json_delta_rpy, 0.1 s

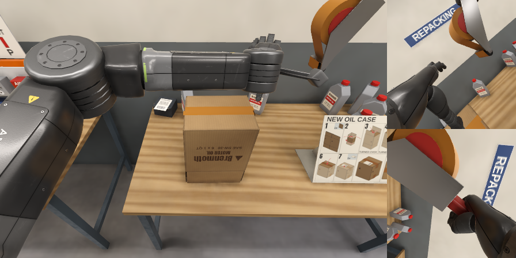R 645 -511 1417, 41 -73 -55, 88 48 3, 0, tips 21 60 107, 20 39 76, 5 39 65, -10 33 62, -22 33 61. L 564 -209 1239, 55 -22 -81, -75 30 -59, 96, tips 15 37 107, 21 -130 107, 4 -130 108, -13 -131 105, -30 -124 85. Base. Head 0 43. Camera 75 -1 1482, 72 0 -69, 0 -100 0

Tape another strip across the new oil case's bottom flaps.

{"right": {"position": {"x": 0.9, "y": 0.0, "z": -0.5}}, "left": {"position": {"x": 0.8, "y": 0.0, "z": -0.4}}, "base": {"forward": -4.8, "left": 18.1, "turn_left": 0.0}}
